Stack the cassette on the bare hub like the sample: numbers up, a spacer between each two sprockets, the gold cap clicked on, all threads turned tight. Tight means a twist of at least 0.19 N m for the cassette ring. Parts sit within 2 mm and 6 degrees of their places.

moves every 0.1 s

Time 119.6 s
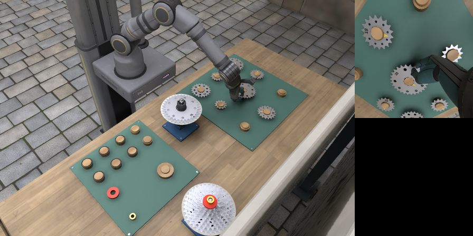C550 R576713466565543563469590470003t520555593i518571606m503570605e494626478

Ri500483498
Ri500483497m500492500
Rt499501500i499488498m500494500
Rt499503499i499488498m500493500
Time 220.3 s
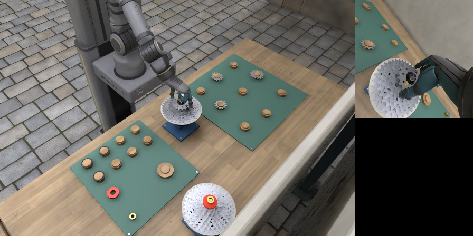C550 R507686426504600500582497443048t513499604i512583606m505537557e446604497

R501501501497500502500
R501501501495500503500
R501501500494500504500
R501501500494500504500
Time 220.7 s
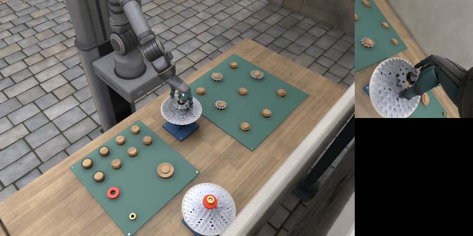C550 R507687426501600496582497443048t513499604i512583606m505537557e445604498

hold
R500501500497500502500
hold
hold
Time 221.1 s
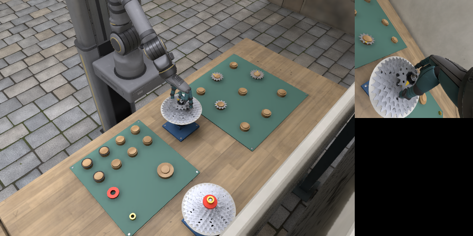C550 R507687426498600492582497443048t513498604i512583606m505537557e445604499

hold
hold
hold
hold
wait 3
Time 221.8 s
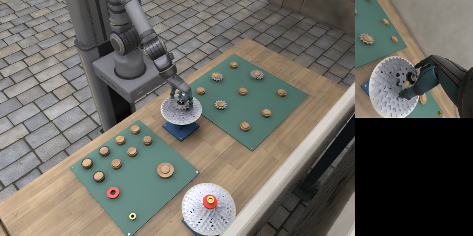C550 R507687426498600492582497443048t513498604i512583606m505537557e445604499

R500501499501500499500
R500503499502500499500
R500505499
R500506499
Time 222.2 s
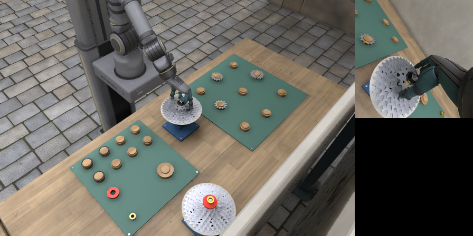C550 R507688426499600494582497443048t513498604i512583606m505537557e446604498

R500505499
hold
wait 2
Ri501495501
Rt500503501i501497501m500500501
